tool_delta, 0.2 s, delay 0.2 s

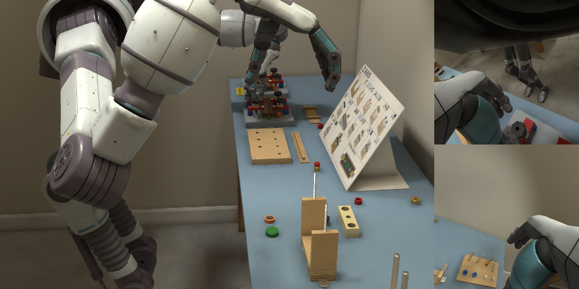R 119 344 1015, 1 100 1, 97 -1 -24, 119, tips 21 -14 152, 30 130 154, 6 130 155. L 126 780 2114, -1 100 0, 53 0 85, 41, tips 21 -27 153, 34 -89 155, 9 -89 154. Base. Camera 1696, -1 42 91, 100 3 0

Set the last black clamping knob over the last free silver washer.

R500500500t500500500i500500500m500500500 L431440498500500464500t500500500i500500500m500500500 B500500500
